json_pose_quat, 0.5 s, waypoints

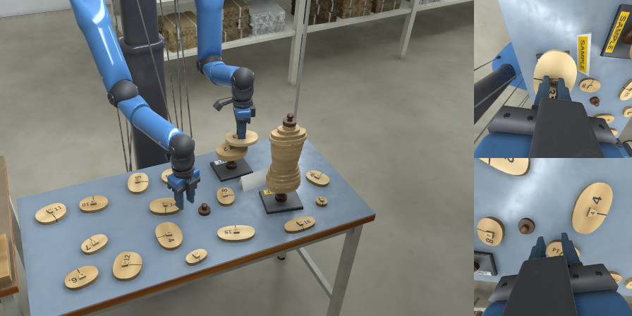R 551 -62 78, 0 1 -100, 36 -93 -1, 34. L 370 216 156, 0 1 -100, 96 -29 0, 17. Base. Camera 1663 -407 1166, -71 34 -62, 41 91 3
{"right": {"position": [0.551, -0.062, 0.078], "rotation": [0.004, -0.983, -0.184, 0.002], "gripper": 0.034}, "left": {"position": [0.370, 0.216, 0.156], "rotation": [0.002, -0.803, -0.597, -0.003], "gripper": 0.017}, "base": [0.000, 0.000, 0.000]}

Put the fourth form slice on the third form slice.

{"right": {"position": [0.607, -0.139, 0.050], "rotation": [-0.001, -1.000, -0.012, 0.000]}, "left": {"position": [0.370, 0.181, 0.146], "rotation": [-0.003, -0.710, -0.704, -0.001], "gripper": 0.000}}
